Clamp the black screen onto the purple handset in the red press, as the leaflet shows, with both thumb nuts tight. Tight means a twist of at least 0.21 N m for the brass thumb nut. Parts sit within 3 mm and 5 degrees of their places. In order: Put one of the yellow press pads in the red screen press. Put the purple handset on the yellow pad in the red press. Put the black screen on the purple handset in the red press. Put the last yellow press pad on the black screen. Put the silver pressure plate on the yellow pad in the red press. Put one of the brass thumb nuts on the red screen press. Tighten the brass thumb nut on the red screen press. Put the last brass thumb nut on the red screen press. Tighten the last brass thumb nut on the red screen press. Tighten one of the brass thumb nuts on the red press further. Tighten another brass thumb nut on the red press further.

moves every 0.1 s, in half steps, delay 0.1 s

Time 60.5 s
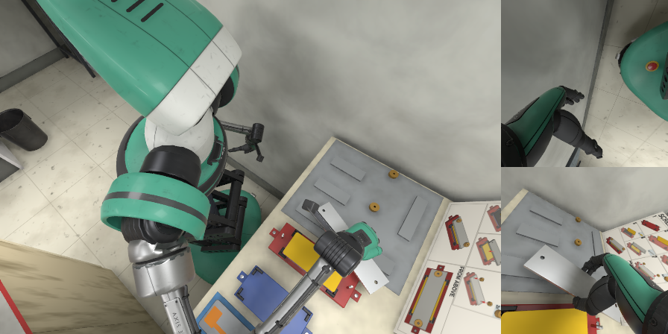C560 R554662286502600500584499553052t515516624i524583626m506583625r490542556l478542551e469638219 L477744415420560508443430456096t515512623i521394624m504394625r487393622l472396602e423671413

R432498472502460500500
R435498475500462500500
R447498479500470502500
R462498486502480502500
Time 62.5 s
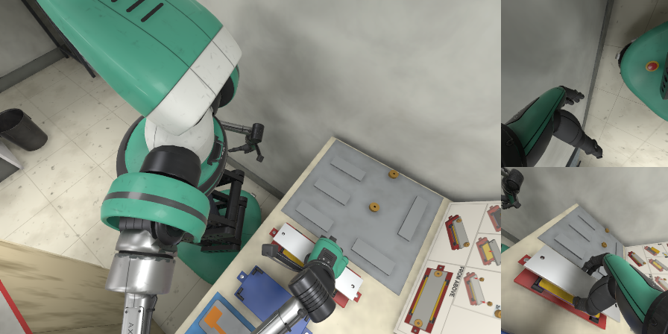C560 R537666278501600501563499578052t515516624i524583626m506583625r490542556l478542551e452621213 L477744415420560508443430456096t515512623i521394624m504394625r487393622l472396602e423670413

hold
hold
R498506500
R498512500
R500514500
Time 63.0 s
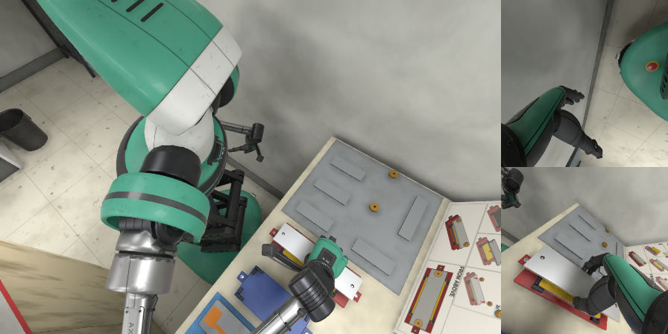C560 R537667278501600501562499578052t515516624i524583626m506583625r490542556l478542551e452621213 L477744415420560508443430456096t515512623i521394624m504394625r487393622l472396602e423670413

R500510500
hold
hold
R500500500
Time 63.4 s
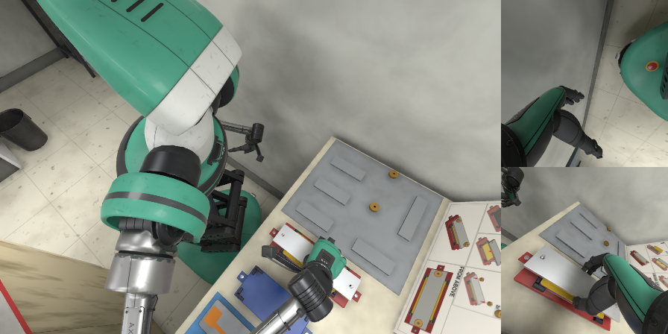C560 R537669278501600501562499578052t515516624i524583626m506583625r490542556l478542551e452621213 L477744415420560508443430456096t515512623i521394624m504394625r487393622l472396602e423670413

hold
R500502500t502522496i499489499m500489499r500501500
Rt501508499i500496500m500496500r500501500
R500500500t500499500i500501500m500501500r500499500
R500498500t500499500i500502500r500499500
R500496500t500499500i500502500m500503500
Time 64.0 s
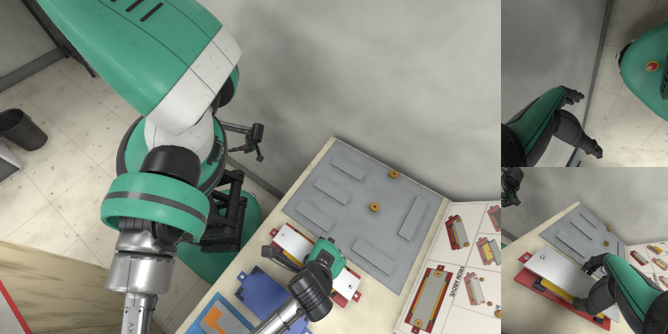C560 R537669278502600501563498578055t515514624i524584626m507584625r490542556l478542551e452621213 L477744415420560508443430456096t515512623i521394624m504394625r487393622l472396602e423671413

R500486500t500499500i500503500m500503500
R504474503500502500500t500494500i500505500m500506500r500500501l500499501
R516464515500506500500t500489500i500508500m500508500r500498503
R534464530500510500500t500491500i500505500m500505500r500499506l501498505e551566512
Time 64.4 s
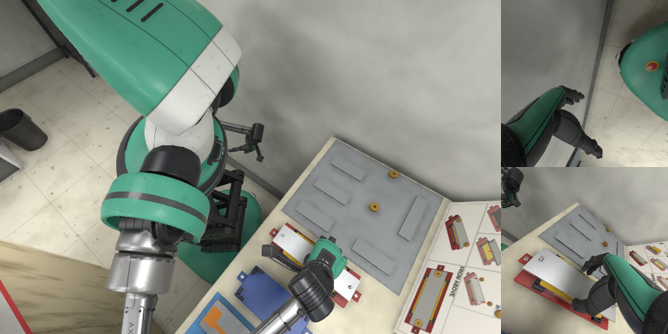C560 R537665279501600501563499577064t515510624i524589626m507589625r490542557l478541552e454624213 L477744415420560508443430456096t515512623i521394624m504394625r487393622l472396602e423670413

R555474548500516500500i500501500m500501500l501499503
R571488562500524500500t500499500i500498500m500498500r500500503l501498504
R579496574500528500500r500500502l501498503
R581498574500530498500r500500502
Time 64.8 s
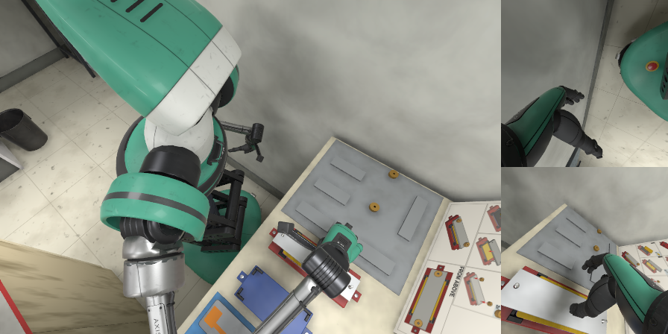C560 R549661289501600501573499568073t515503624i524591626m507591625r490540562l479539556e474641221 L477744415420560508443430456096t515512623i521394624m504394625r487393622l472396602e423671413

R581498574500530498500r500500502l500500502
R581500574500530498500r500500502
R583500575498528498500r500500502
R583502575498528498500l500501501
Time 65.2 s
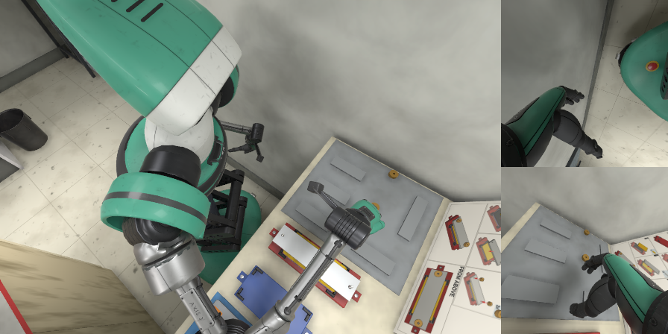C560 R566661304501600501585499552073t515503625i524591626m507591625r490540565l479538559e494647236 L477744415420560508443430456096t515512623i521394624m504394625r487393622l472396602e423671413

R581500572500530498500
R581502572500530498500
R581502572500530498500
R581502572500530498500
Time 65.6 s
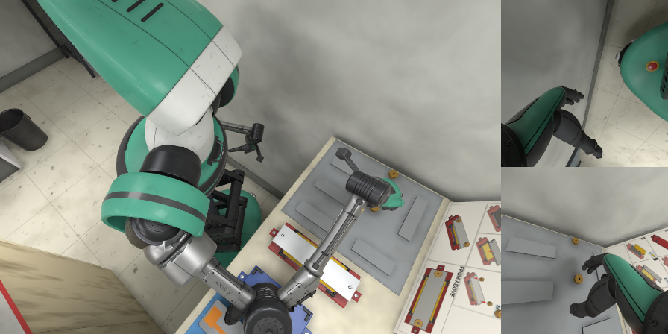C560 R582661320500600500594500534073t515503625i524591626m507591625r490540566l479539559e509646254 L477744415420560508443430456096t515512623i521394624m504394625r487393622l472396602e423671413

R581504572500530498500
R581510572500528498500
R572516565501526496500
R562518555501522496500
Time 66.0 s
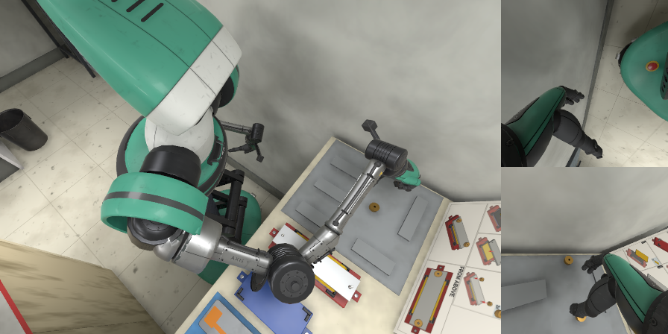C560 R599662335500600500599500514073t515503625i524591626m507591625r490540566l479539559e519640274 L477744415420560508443430456096t515512623i521394624m504394625r487393622l472396602e423670413

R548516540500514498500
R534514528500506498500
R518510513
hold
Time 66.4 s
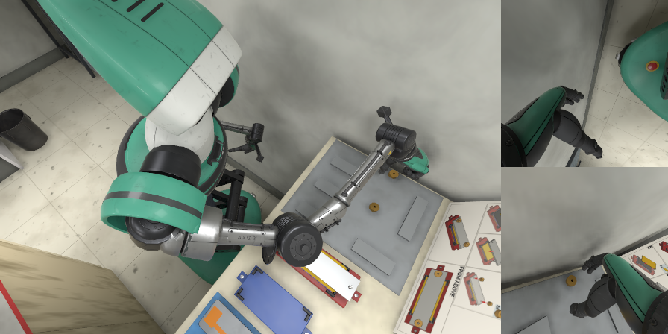C560 R607664343501600500600499505073t515503625i524591626m507591625r490540566l479539559e521636285 L477744415420560508443430456096t515512623i521394624m504394625r487393622l472396602e423671414

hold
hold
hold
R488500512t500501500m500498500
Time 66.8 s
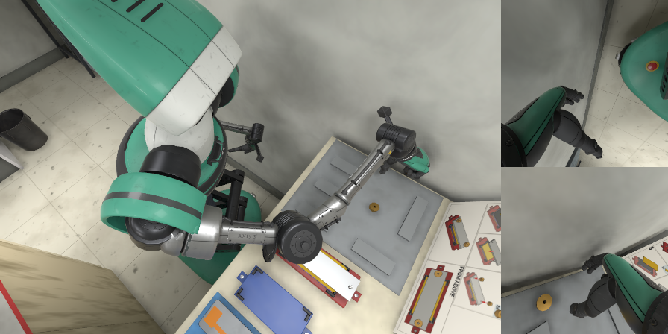C560 R608665343502600500600498505073t515503625i524591626m507591625r490540566l479539559e521637285 L477744415420560508443430456096t515512623i521394624m504394625r487393622l472396602e423671413

R471500526t500507500i500494500m500493500e498504498
R453500541t500511500i500489500m500488500
R443500547t500511500i500489500m500489500
R448500544t500504500i500496500m500495500
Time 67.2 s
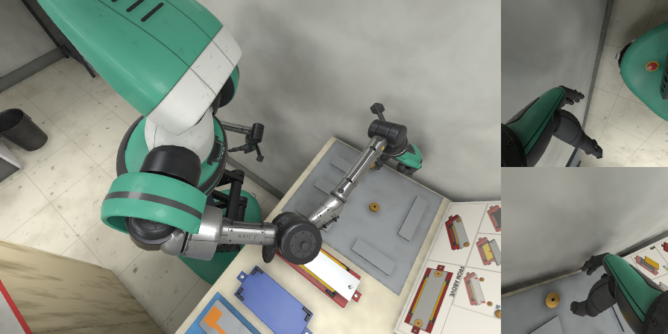C560 R601665349502600500600498505056t515511625i524583626m507582625r490540566l479539559e520639285 L477744415420560508443430456096t515512623i521394624m504394625r487393622l472396602e423670413

R462500532t500503500i500496500m500497500e499500504
R479500519t500498500i500499500m499500500e502494500
Rt500506499i500496499m500496499r500500499
Rt500501500i500498500m500499500r500500501
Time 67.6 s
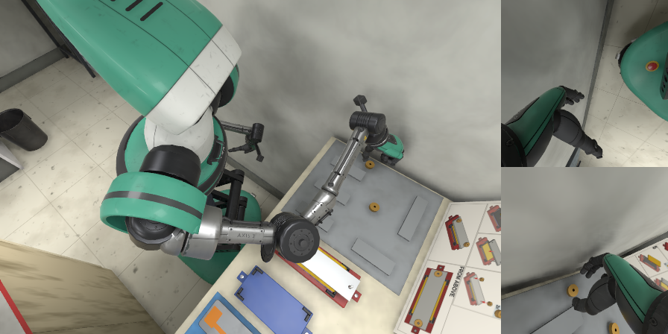C560 R594665355502600500600498505049t515514625i524578626m506578625r490540566l479539559e520639285 L477744415420560508443430456096t515512623i521394624m504394625r487393622l472396602e423670413

Rt500505500i500497500m500498500r500500499
Rt499500500i500501500m500501500r500500501
Ri500501500m500501500
R498508500t500499500
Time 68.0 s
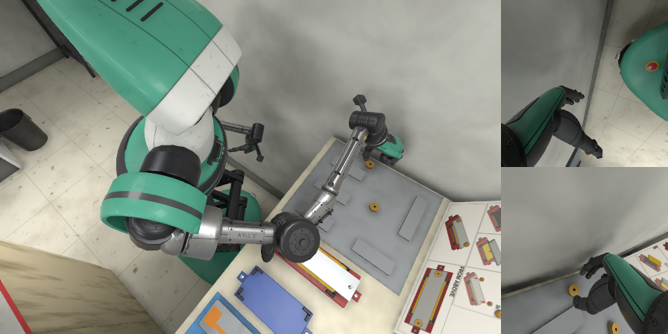C560 R594665354501600500600499505044t515517624i524577625m506577625r490540566l479539559e520639285 L477744415420560508443430456096t515512623i521394624m504394625r487393622l472396602e423670413

R498522502
R498532502
R498534502
R498532500
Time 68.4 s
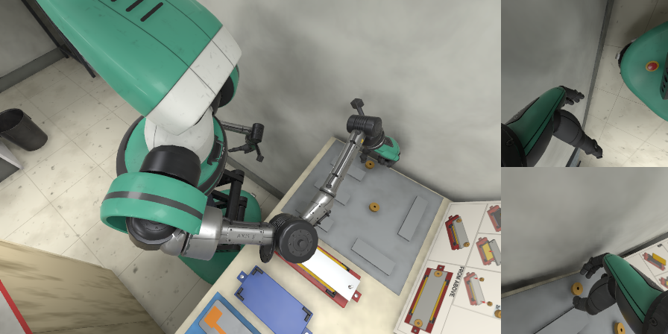C560 R594670355501600500600499505045t515517624i524577626m506577625r490540566l479539559e519642285 L477744415420560508443430456096t515512623i521394624m504394625r487393622l472396602e423670413

R498526500
R498514500
hold
R500500500
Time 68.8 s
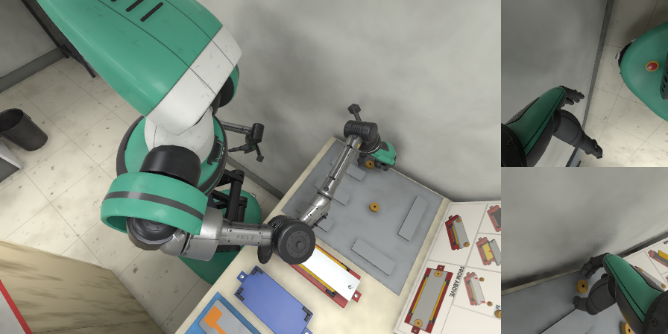C560 R594674355501600500600499505045t515517624i524577626m506577625r490540566l479539559e518643285 L477744415420560508443430456096t515512623i521394624m504394625r487393622l472396602e423670413

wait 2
R500500500t500505500i500495500m500496500
hold
Rt500505500i500495500m500496500
Rt500504500i500495500m500496500
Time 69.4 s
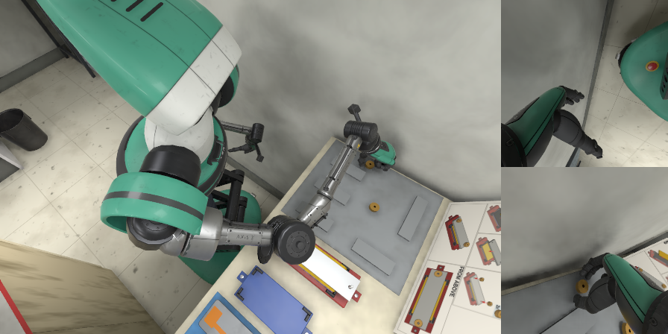C560 R594674355501600500600499505037t515521624i524572626m506573625r490540566l479539559e518643285 L477744415420560508443430456096t515512623i521394624m504394625r487393622l472396602e423670413

Rt500504500i500495500m500496500
Rt500504500i500494500m500496500
Rt500504500i500494500m500496500
Rt500504500i500494500m500496500
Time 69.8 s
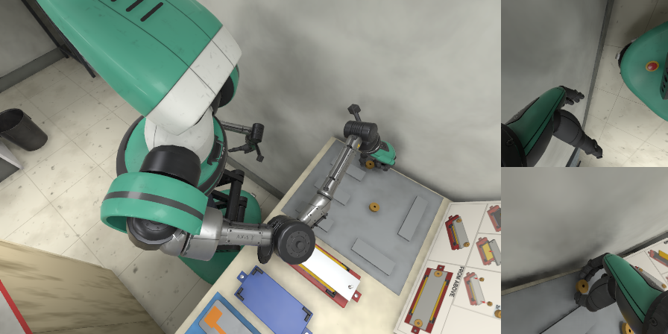C560 R594674355501600500600499505026t515525625i524565626m506568625r490540566l479539559e518643285 L477744415420560508443430456096t515512623i521394624m504394625r487393622l472396602e423670413

R500500500t500505500i500494500m500496500
Rt499500500i500494500m500496501
Rt500502499i500498499m501500500
Rt500509498i499496499m500498499r500500498l500500499
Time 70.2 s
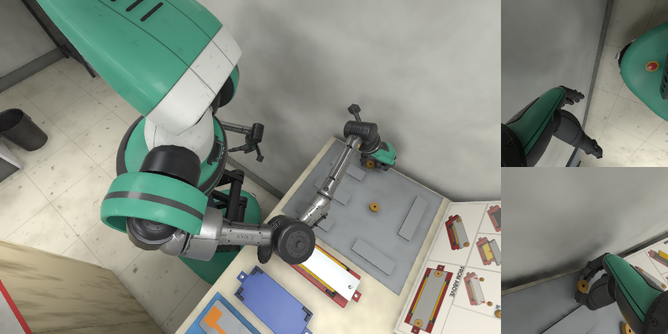C560 R594674355502600500600498505022t515526625i524561626m506565626r490540566l479539559e518643285 L477744415420560508443430456096t515512623i521394624m504394625r487393622l472396602e423670413

Rt502517495i498494497m500495497r500500497l501500497
R498492500t502519495i498492497m499493497
R498482498m499492497r500500497l501501497
R498464498i499491497m499491497r500500497
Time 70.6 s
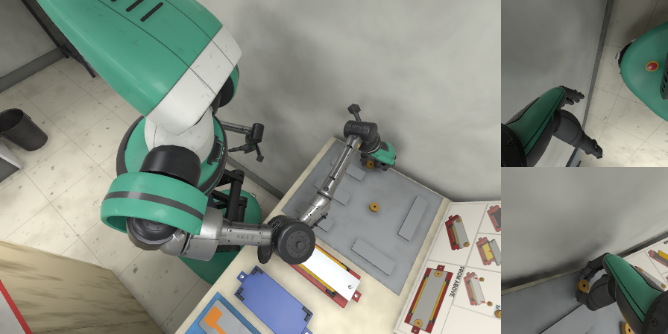C560 R593673355501600500600499505019t515529624i524561625m506566625r490540563l479539556e518643285 L477744415420560508443430456096t515512623i521394624m504394625r487393622l472396602e423670413

R495450491r500500497l500500498
R486436473r500500497l500500498
R476438449500496500500e503486448
R468458424500484500500r500501497l500501498
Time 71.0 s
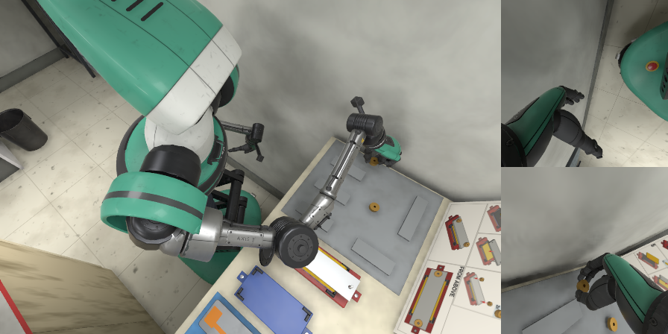C560 R591662350502600501600498506019t515529624i524560625m505565625r490540560l479540554e519640280 L477744415420560508443430456096t515512623i521394624m504394625r487393622l472396602e423670413

R463482405500472502500
R459496396500466502500
R459500396500466502500r500501498l500501498
R458500398500464502500
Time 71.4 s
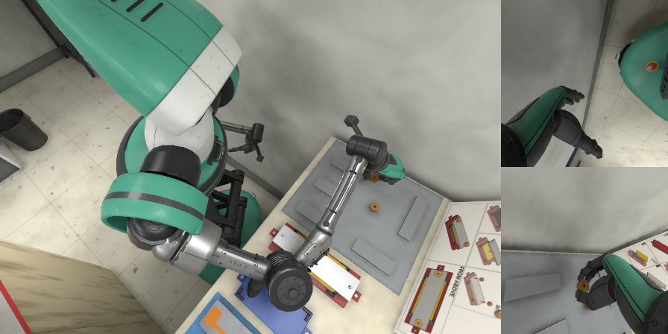C560 R583659329502600501596498527019t515529624i524560625m505565625r490541557l478541552e512644258 L477744415420560508443430456096t515512623i521394624m504394625r487393622l472396602e423670413

R458500398499464504500
R459500396500464502500r499502499
R459500396500464502500e432492412
R459500396500464502500
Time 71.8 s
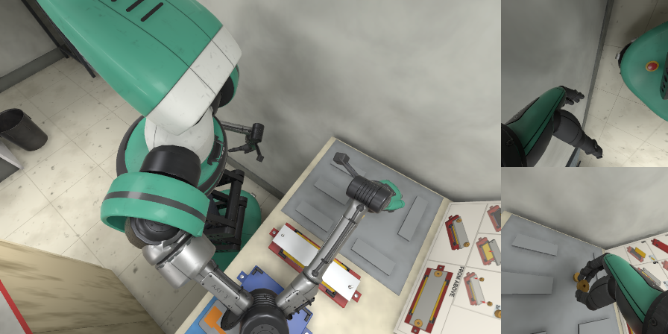C560 R575659308502600500587498550019t515529624i524560625m505565625r490543556l478542551e499645240 L477744415420560508443430456096t515512623i521394624m504394625r487393622l472396602e423671413

R458500398500464502500
R458500398500464502500
R459500396500466502500
R459500396500466502500
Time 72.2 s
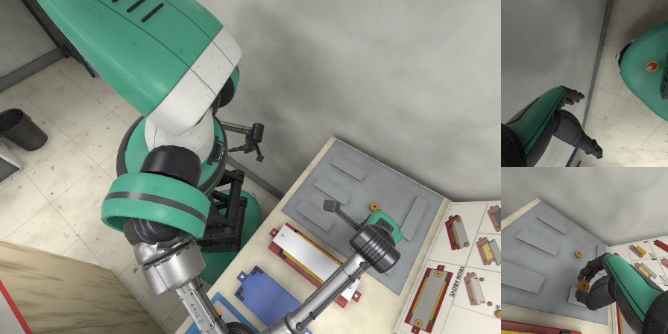C560 R566659288501600500572499570018t515529624i524560625m505565625r490543556l478542551e484641226 L477744415420560508443430456096t515512623i521394624m504394625r487393622l472396602e423671413

R458500398500466502500
R463502407500468502500
R469504420500472502500
R476504439500480502500
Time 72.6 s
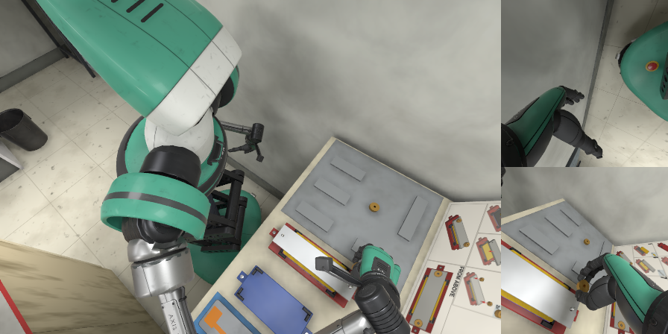C560 R559660269501600500555499584018t515529624i524560625m505565625r490543556l478542551e473637220 L477744415420560508443430456096t515512623i521394624m504394625r487393622l472396602e423671413

R483504459500480502500
R492502476499450504500
R498502489500414502500
R502500498502394502500
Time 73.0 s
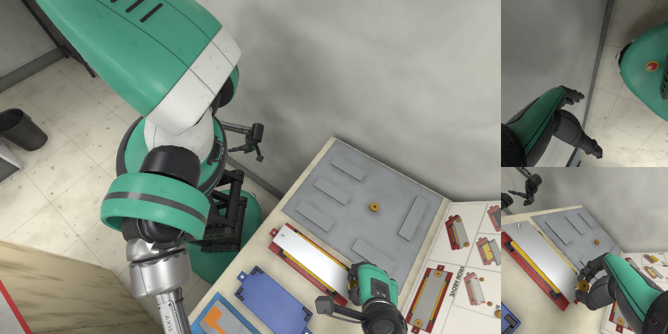C560 R556660262500600500523500597018t515529624i524560625m505565625r490543556l478542551e477638222 L477744415420560508443430456096t515512623i521394624m504394625r487393622l472396602e423671413

R504500501502388502500e596490546
R504498503500386502500e591456539
R502496500498390500500e576430529
R502496500500404500500e558414520
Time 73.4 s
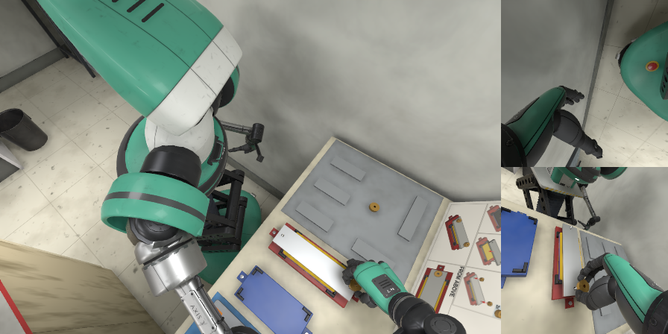C560 R557661263500600500447500585018t515529624i524560625m505565625r490543556l478542551e495631229 L477744415420560508443430456096t515512623i521394624m504394625r487393622l472396602e423670413

R502496500500418500500e544404515
R502498498500430500500e536408518
R500498498500456500500m501491496
R498500498500482502500
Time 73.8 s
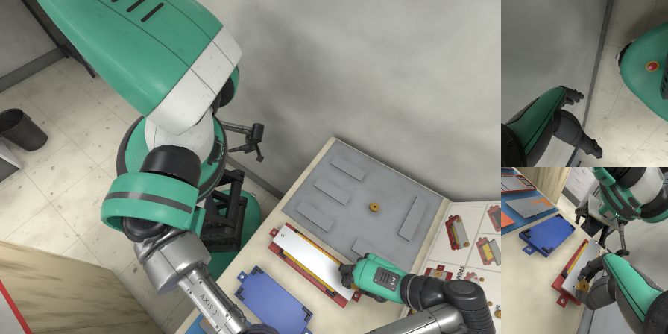C560 R558660262500600500413500550018t515529624i524560625m506565625r490543556l478542551e502615232 L477744415420560508443430456096t515512623i521394624m504394625r487393622l472396602e423670413

hold
R500500500
R500500502e500492500
R500508498e500492500
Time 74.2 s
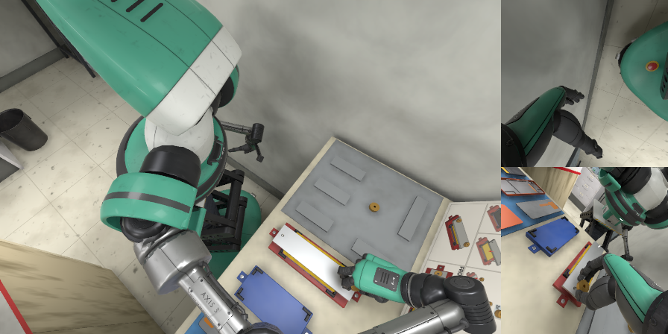C560 R557661262499600500413499549018t515529624i524560625m507565625r490543556l478542551e502615233 L477744415420560508443430456096t515512623i521394624m504394625r487393622l472396602e423670413

R501514494e496494497
R501516496e500496500
R500512498e500496500
R500506500
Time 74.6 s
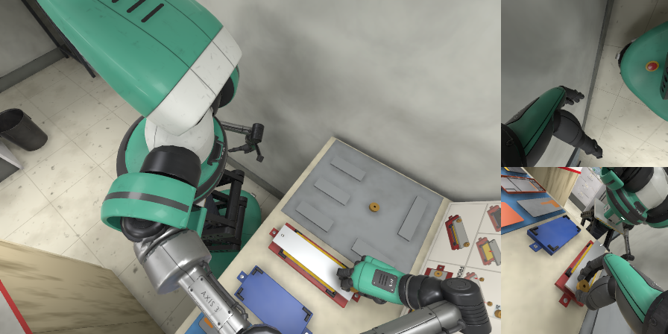C560 R558663261499600500413499549018t515529624i524560625m507565625r490543556l478542551e502613233 L477744415420560508443430456096t515512623i521394624m504394625r487393622l472396602e423670413

hold
hold
hold
R500502500
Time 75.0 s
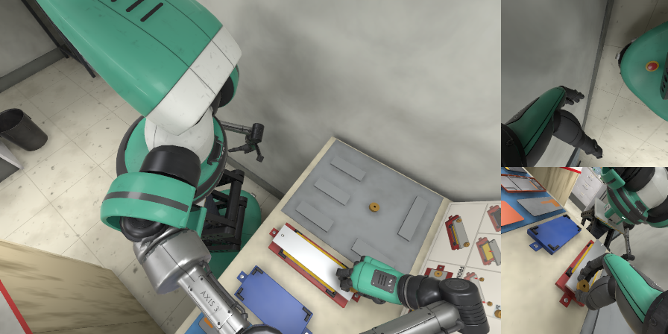C560 R557664262499600500413499549018t515529624i524560625m507565625r490543556l478542551e502613233 L477744415420560508443430456096t515512623i521394624m504394625r487393622l472396602e423670413

R500506500
R500508500
R500506500
R500504500
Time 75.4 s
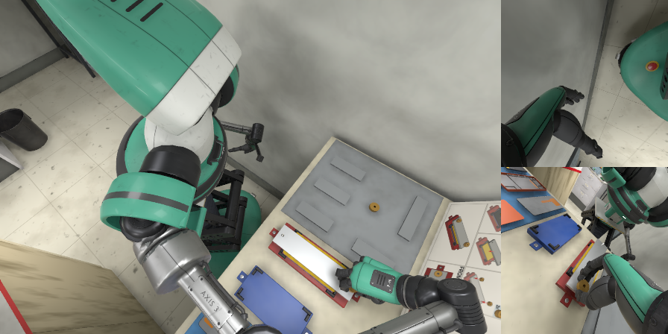C560 R557665261499600500413499549018t515530624i525560625m507566625r490543556l478542551e502614233 L477744415420560508443430456096t515512623i521394624m504394625r487393622l472396602e423670413

hold
R502500500
hold
R502500500500502500500
R501500504500516500500t502515496i498494498
R501500506500534500500t502514496
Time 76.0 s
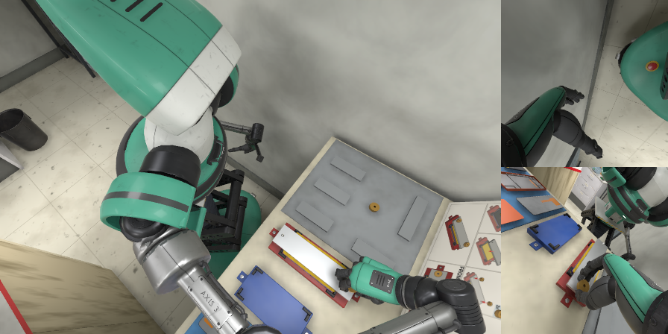C560 R557665262499600500415499552018t516529624i524560625m507565625r490543556l478542551e501614232 L477744415420560508443430456096t515512623i521394624m504394625r487393622l472396602e423670413

R501502504500564498500
R501502504500592498500t501513496m499492497e443500454
R500502502500606500500
R500502500500608500500
